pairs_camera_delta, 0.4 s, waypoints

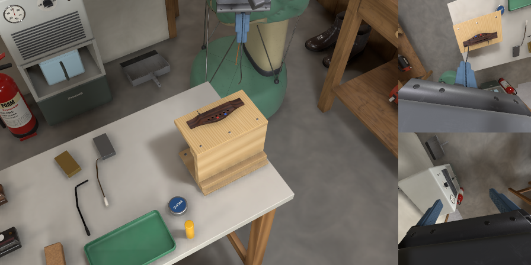R -533 -661 1388, 3 58 82, 36 76 -55, 110. L 95 -216 956, 4 68 73, -100 2 3, 0. Camera 1867, -3 -58 -81

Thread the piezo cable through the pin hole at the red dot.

R: position x=+0 y=+0 z=+0 rotation rx=-0.1 ry=+0.0 rz=+0.0 | L: position x=-44 y=+51 z=-32 rotation rx=-2.0 ry=-0.6 rz=-0.4 grip=-1
